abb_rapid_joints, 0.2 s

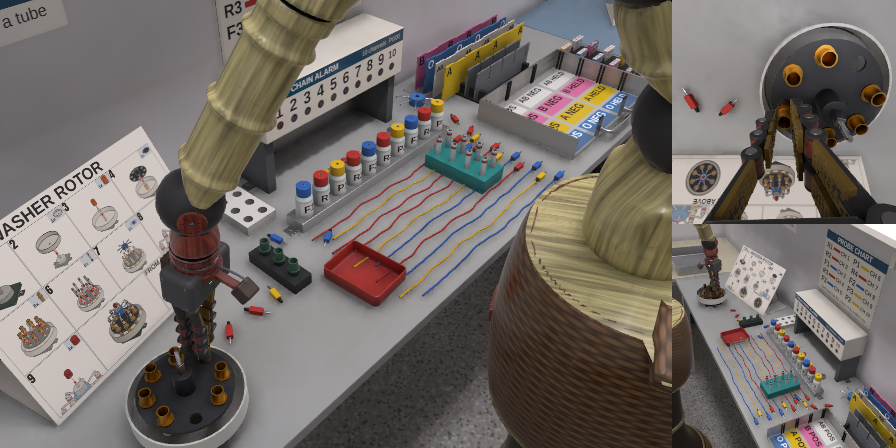R joints -25 29 37 83 -9 24 37, 592 246 126, 12 -1 -99, 8 100 0, 15. Torso joints 411. Base. Camera 175 729 871, 29 -70 -65, -93 -38 0
MoveAbsJ [-25.2,29.5,36.8,83.2,-8.7,24.5,37.3], vmax, fine, tool0;
g_MoveTo 15.3;
Set_torso [411.3];
Set_base [0.0,0.0,0.0];

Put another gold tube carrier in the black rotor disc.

MoveAbsJ [-24.4,29.6,36.4,84.0,-4.9,23.3,23.2], vmax, fine, tool0;
g_MoveTo 8.3;
Set_base [0.1,-0.3,0.0];
